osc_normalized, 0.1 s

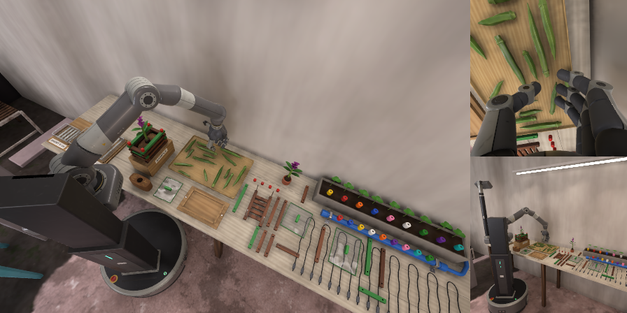R 406 -555 100, 0 1 -100, 67 -74 0, 28, tips 0 -27 176, 30 24 178, 0 24 178, -30 24 178. Base. Camera -421 -517 1139, 57 -11 -81, -10 -99 6

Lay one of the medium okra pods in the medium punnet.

[-0.090, -0.126, -0.027, 0.000, 0.000, 0.000, 0.64, 0.000, 0.000, 0.000, 0.000, 0.000, 0.000, 0.000, 0.000, 0.000, 0.000, 0.000, 0.000, 0.000, 0.000, 0.000]
